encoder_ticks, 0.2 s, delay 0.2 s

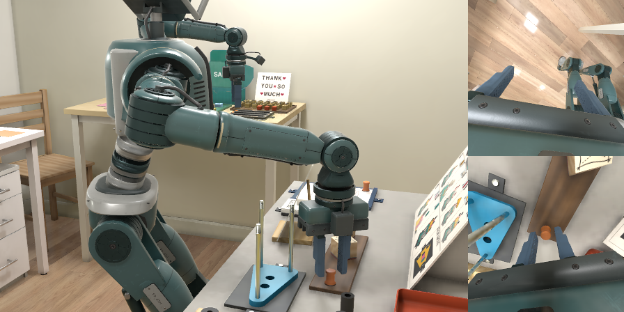R joints 77 94 -88 97 -90 78 -97, 345 -544 40, 1 0 -100, 98 17 1, 32. L joints 37 117 -31 132 112 -82 25, 263 403 184, 0 0 -100, 0 -100 0, 110. Torso joints 383. Base. Camera 102 -1405 473, 8 96 -25, 100 -8 0
2922,3116,1042,3150,1021,2936,944,32,2470,3382,1693,3544,3322,1109,2327,110,383,0,0,2048

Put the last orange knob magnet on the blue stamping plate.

2911,3113,1033,3146,1019,2917,944,32,2470,3382,1693,3544,3322,1109,2327,110,383,0,0,2048
